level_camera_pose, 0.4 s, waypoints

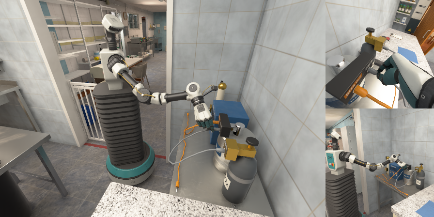R 244 449 588, 42 89 -17, -13 -13 -98, 0, tips 12 44 122, 16 55 126, 6 45 63, -10 43 56, -22 42 51. Base. Camera 711, 0 49 87, 100 1 0
R561612397542589483487487402000t500500500i500500500m500500500r500500500l500500500 B500500500

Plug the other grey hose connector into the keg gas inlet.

R560612397542589483488487402000t503485502i499510500m500499509r500496507l501498507
